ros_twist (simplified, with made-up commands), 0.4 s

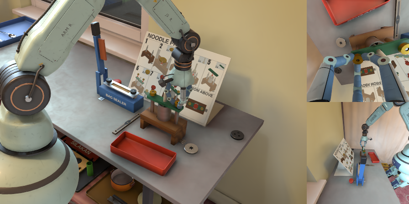R 439 -210 913, 0 0 -100, 70 71 0, 19, tips 0 -18 146, 16 9 146, -15 7 146. Base. Camera -400 -683 1586, 67 47 -58, 60 -80 5

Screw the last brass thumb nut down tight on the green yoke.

twist: {linear: {x: 0.000, y: -0.001, z: 0.002}, angular: {x: -0.01, y: 0.00, z: -2.08}}
gripper: {position: 0.004}
thumb: {thumb_x: 0.000, thumb_y: 0.000, thumb_z: 0.000}
index: {index_x: 0.000, index_y: 0.000, index_z: 0.000}
middle: {middle_x: 0.000, middle_y: 0.000, middle_z: 0.000}
cmd_vel: {linear: {x: 0.000, y: 0.000}, angular: {z: 0.000}}
